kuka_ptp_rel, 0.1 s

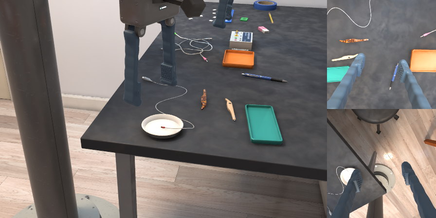R joints 78 44 -73 92 124 -122 98, 572 -265 201, 0 0 -100, -18 -98 0, 84. L joints 77 40 -73 94 133 -129 107, 533 209 200, -12 -2 -99, -13 99 0, 69. Camera 869 -792 487, -40 78 -48, 89 46 0

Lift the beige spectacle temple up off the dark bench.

R: PTP_REL {A1 -0.52, A2 -2.29, A3 -0.43, A4 -0.10, A5 -1.57, A6 1.14, A7 4.42}
R: GRIP(44.0)
L: PTP_REL {A1 -0.05, A2 -0.07, A3 -0.42, A4 -1.80, A5 1.62, A6 -0.31, A7 -0.14}
L: GRIP(29.4)
